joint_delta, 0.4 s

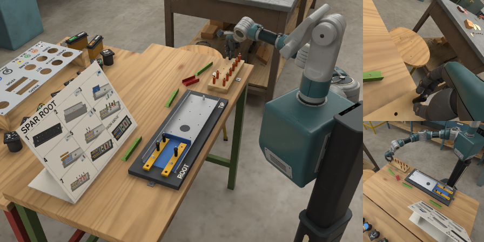R joints 77 39 -74 51 52 -58 43, 762 -357 58, 4 -2 -100, 91 -41 4, 15, tips 15 32 125, 24 62 125, 7 62 125, -10 41 66, -21 39 60. Torso joints 692. Base. Camera -437 768 1013, 63 -44 -64, -58 -82 0

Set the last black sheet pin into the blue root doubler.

R500499500499500501499485t500508500i500492500m500490500r500500500l500500500 B500500500
